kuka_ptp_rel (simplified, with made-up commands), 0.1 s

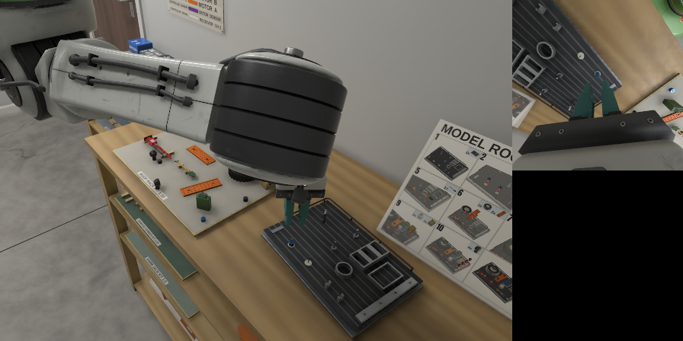R joints 83 101 -120 135 76 -61 2, 656 -199 112, 0 -1 -100, -78 63 0, 18. Torso joints 470. Base. Camera 213 -541 649, 55 58 -60, 74 -67 3

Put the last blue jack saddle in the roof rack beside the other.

PTP_REL {A1 0.00, A2 0.06, A3 0.02, A4 0.26, A5 -0.17, A6 -0.08, A7 0.31}
SET_base({forward -2.3, left 4.4, turn_left 0.01})
